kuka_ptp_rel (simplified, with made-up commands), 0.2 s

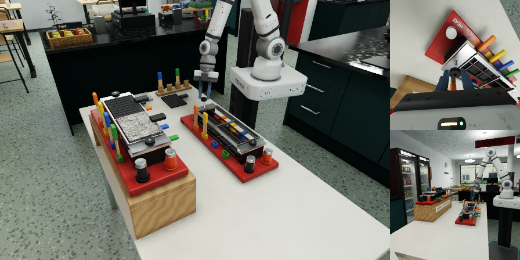R joints 85 21 139 66 18 -117, 158 -381 157, 30 -18 -94, 51 86 0, 29. Torso joints 611. Base. Camera 1233 -729 719, -80 22 -56, 27 96 0

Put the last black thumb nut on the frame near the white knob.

PTP_REL {A1 0.03, A2 0.61, A3 0.51, A4 3.23, A5 -0.41, A6 -3.42}
GRIP(0.2)
